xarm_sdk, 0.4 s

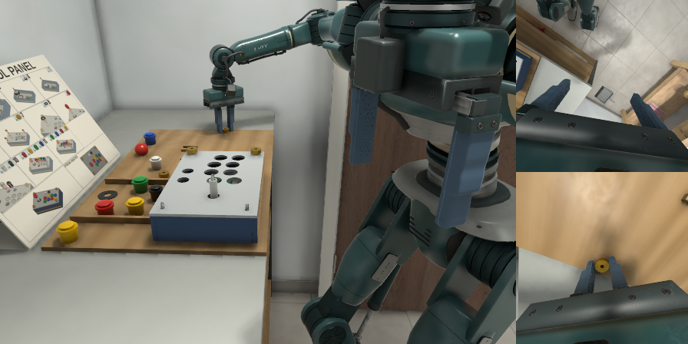R 276 -567 23, 0 0 -100, 97 24 0, 25. L 335 289 256, 0 0 -100, 0 100 0, 110. Base. Camera 546 537 401, -29 -86 -42, -95 32 -1
right.set_servo_cartesian([276.3, -567.1, 23.1, 179.9, 0.0, 104.1])
right.set_gripper_position(196)
left.set_servo_cartesian([334.9, 289.4, 255.6, -180.0, 0.0, 180.0])
left.set_gripper_position(850)
base.move(0.0, 0.0, 0.0)

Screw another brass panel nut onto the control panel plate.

right.set_servo_cartesian([276.5, -567.1, 25.8, 179.8, 0.0, 104.2])
right.set_gripper_position(2)
left.set_servo_cartesian([334.9, 289.5, 255.7, -180.0, 0.0, 180.0])
